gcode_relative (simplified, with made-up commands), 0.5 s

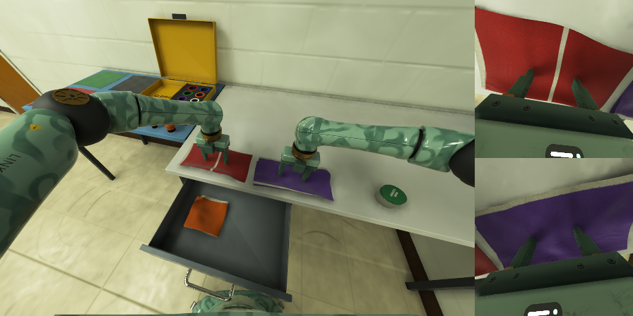R 512 -202 818, 0 -1 -100, -27 -96 0, 75. L 590 86 820, 0 0 -100, -25 -97 0, 75. Base. Head 0 49. Camera 174 0 1300, 66 0 -75, 0 -100 0

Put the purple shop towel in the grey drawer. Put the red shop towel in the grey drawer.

T1 G91 G1 X0.5 Y0.0 Z-2.2
T2 G91 G1 X-0.1 Y0.0 Z-2.3
